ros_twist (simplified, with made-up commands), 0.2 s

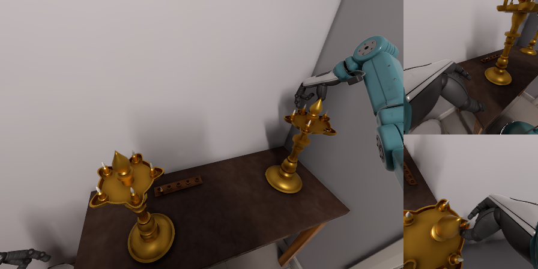R 558 -561 348, 0 0 -100, 93 38 0, 19, tips 16 23 125, 15 70 126, 6 44 74. L 362 315 149, -18 -65 -74, -96 26 0, 48, tips 15 -4 125, 15 -90 126, 6 -44 74. Base. Head -18 38. Camera 145 -27 652, 75 -24 -62, -31 -95 0

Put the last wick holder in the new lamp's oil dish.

right_twist: {linear: {x: 0.007, y: -0.003, z: 0.116}, angular: {x: 0.03, y: 0.01, z: -0.04}}
right_gripper: {position: 0.019}
right_thumb: {thumb_x: 0.000, thumb_y: 0.000, thumb_z: 0.000}
right_index: {index_x: 0.000, index_y: 0.000, index_z: 0.000}
right_middle: {middle_x: 0.000, middle_y: 0.000, middle_z: 0.000}
left_twist: {linear: {x: 0.000, y: 0.000, z: 0.000}, angular: {x: 0.00, y: 0.00, z: 0.00}}
left_gripper: {position: 0.048}
left_thumb: {thumb_x: 0.000, thumb_y: 0.000, thumb_z: 0.000}
left_index: {index_x: 0.000, index_y: 0.000, index_z: 0.000}
left_middle: {middle_x: 0.000, middle_y: 0.000, middle_z: 0.000}
cmd_vel: {linear: {x: 0.000, y: 0.000}, angular: {z: 0.00}}
head: {pan: 0.00, tilt: 0.00}
